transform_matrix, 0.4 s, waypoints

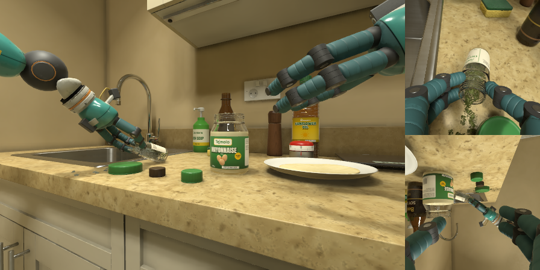R 455 56 130, 16 90 -40, -98 18 0, 68, tips 0 -43 146, 12 42 147, -12 42 147. L 534 429 54, 76 -18 -63, -14 -98 12, 24, tips 0 23 145, 12 -17 146, -12 -20 146. Camera 177 42 86, 88 47 -1, 47 -88 0
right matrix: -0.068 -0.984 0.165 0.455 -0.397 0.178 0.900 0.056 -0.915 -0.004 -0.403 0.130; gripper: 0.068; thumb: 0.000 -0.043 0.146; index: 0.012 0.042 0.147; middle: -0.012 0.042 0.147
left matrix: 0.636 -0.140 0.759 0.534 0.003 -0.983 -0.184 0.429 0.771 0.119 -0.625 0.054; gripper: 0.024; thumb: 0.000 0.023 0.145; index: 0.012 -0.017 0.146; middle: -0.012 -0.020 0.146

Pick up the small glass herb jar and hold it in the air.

right matrix: -0.068 -0.984 0.164 0.455 -0.397 0.178 0.900 0.056 -0.915 -0.004 -0.403 0.130
left matrix: 0.859 0.064 0.507 0.537 0.234 -0.931 -0.279 0.416 0.455 0.358 -0.815 0.100; gripper: 0.009; thumb: 0.000 -0.004 0.133; index: 0.012 0.004 0.136; middle: -0.012 0.001 0.137
